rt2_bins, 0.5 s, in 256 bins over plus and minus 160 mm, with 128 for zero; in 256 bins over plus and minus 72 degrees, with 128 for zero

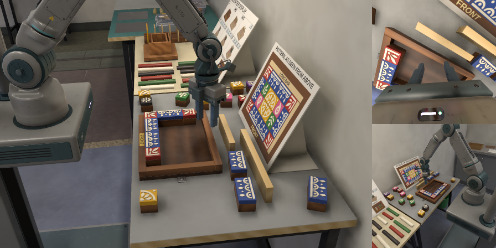R 536 -30 83, 0 0 -100, 57 -82 0, 49. Base. Camera 393 -972 640, 7 85 -52, 99 -10 -3

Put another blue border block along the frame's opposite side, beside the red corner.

0 163 37 125 129 128 193 141 128 128 128
